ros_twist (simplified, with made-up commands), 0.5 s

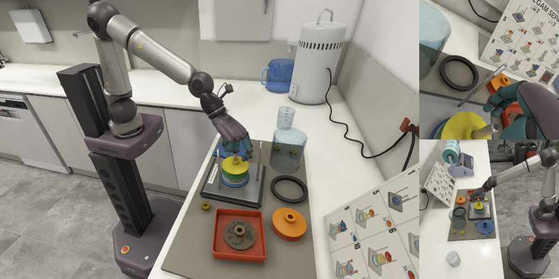R 576 -105 142, 2 -1 -100, 93 -37 3, 55, tips 15 11 125, 24 81 125, 6 82 125, -10 41 62, -22 40 55. Base. Camera 689 -626 567, -29 76 -57, 94 33 -5

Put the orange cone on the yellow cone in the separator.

twist: {linear: {x: 0.037, y: -0.025, z: 0.186}, angular: {x: 0.00, y: 0.00, z: 0.06}}
gripper: {position: 0.056}
thumb: {thumb_x: 0.000, thumb_y: 0.000, thumb_z: 0.000}
index: {index_x: 0.000, index_y: 0.000, index_z: 0.000}
middle: {middle_x: 0.000, middle_y: 0.000, middle_z: 0.000}
ring: {ring_x: 0.000, ring_y: 0.000, ring_z: 0.004}
little: {little_x: -0.001, little_y: 0.000, little_z: 0.003}
cmd_vel: {linear: {x: 0.000, y: 0.000}, angular: {z: 0.000}}
